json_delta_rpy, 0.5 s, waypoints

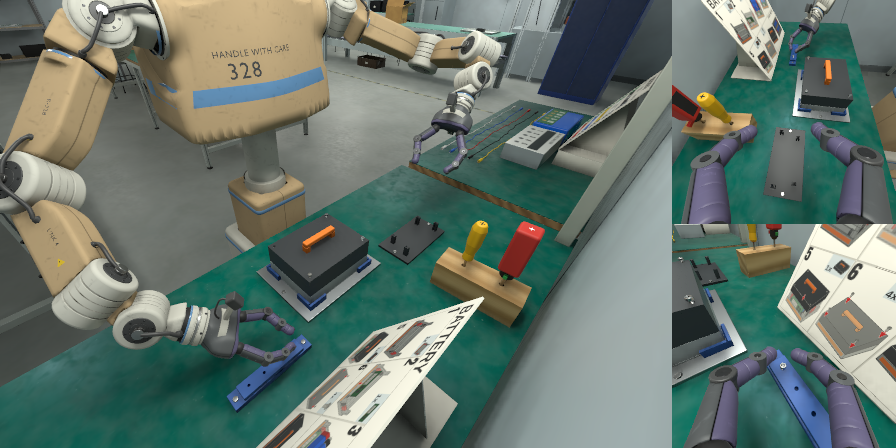R 469 -271 62, 49 72 -49, 83 -56 -1, 15, tips 0 -16 146, 0 16 147. L 440 200 243, 13 -76 -64, -98 -18 0, 62, tips 0 40 146, 0 -39 146. Base. Camera 738 -422 578, -55 55 -63, 70 71 2

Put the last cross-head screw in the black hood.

{"right": {"position": {"x": -0.7, "y": 0.8, "z": -27.5}, "rotation": {"roll": -0.5, "pitch": -0.4, "yaw": -0.8}, "thumb": {"thumb_x": 0.0, "thumb_y": 0.7, "thumb_z": -0.2}, "index": {"index_x": 0.0, "index_y": 0.0, "index_z": -0.2}}, "left": {"position": {"x": -0.1, "y": -0.1, "z": 0.0}, "grip": 0.50, "thumb": {"thumb_x": 0.0, "thumb_y": 0.3, "thumb_z": -0.1}, "index": {"index_x": 0.0, "index_y": -0.2, "index_z": 0.0}}, "base": {"forward": 0.1, "left": 0.1, "turn_left": 0.0}}
